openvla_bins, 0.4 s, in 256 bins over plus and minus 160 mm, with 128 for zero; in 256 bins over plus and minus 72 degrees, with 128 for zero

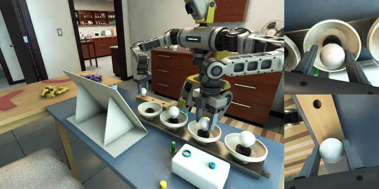R 7 -22 1016, 4 91 40, -75 29 -59, 43. L 236 106 591, 4 92 40, 42 35 -84, 53. Base. Camera 450, -4 -92 -40

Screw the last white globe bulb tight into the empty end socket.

128 104 108 127 114 122 89 126 104 117 126 121 125 124 128 128 128
